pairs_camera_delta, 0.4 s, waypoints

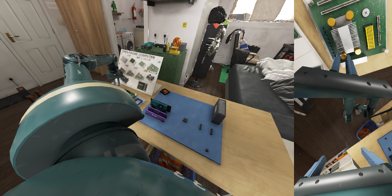R 397 250 16, 0 76 65, -54 -55 64, 110. L -237 -102 788, 0 77 64, -94 22 -26, 16. Base. Head 57 40. Camera 497, 0 -77 -64

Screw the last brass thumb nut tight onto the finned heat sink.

R: position x=+0 y=+0 z=+0 | L: position x=+3 y=+0 z=+2 rotation rx=+0.0 ry=+11.9 rz=+10.0 grip=-16 | base forward=+0 left=+0 turn_left=+0.0
